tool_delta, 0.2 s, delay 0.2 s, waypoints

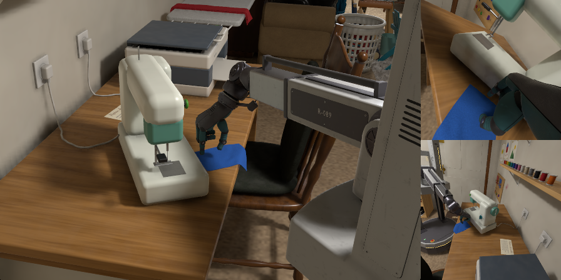R 24 698 1277, 4 100 2, -92 5 -38, 21, tips 16 21 122, 21 78 124, 6 36 87, -8 31 78, -18 32 70. Camera 738, 1 47 88, 100 -3 0

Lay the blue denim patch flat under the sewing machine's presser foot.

R501499516500500500498t500500500i500496499m500500500r500499500l500500501
